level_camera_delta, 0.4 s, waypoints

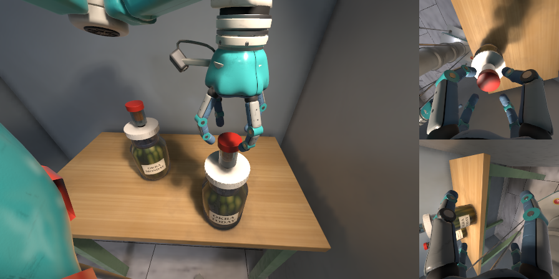R 155 338 -35, -3 62 78, -66 58 -48, 126, tips 0 -73 123, 73 0 123, 0 73 123, -73 0 123. L 37 147 210, 0 100 1, -42 -1 91, 61, tips 0 38 123, 38 0 123, 0 -37 123, -37 0 123. Base. Head 40 38. Camera 1184, 0 62 79, 100 0 0

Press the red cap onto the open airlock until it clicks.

R500500500t500500500i500500499m500500499 L531473508502486479549t500524500i524500500m500475500r476500500 B500500500
